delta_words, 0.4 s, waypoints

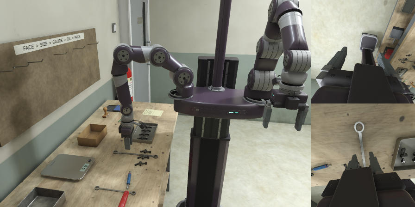R -150 682 1028, 0 100 0, 11 0 99, 37. L 438 369 678, 0 100 0, -98 0 18, 94. Camera 743, 0 39 92, 100 0 0

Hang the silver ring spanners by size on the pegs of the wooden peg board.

R right 1 down 52 near 3 cw 4 L right 0
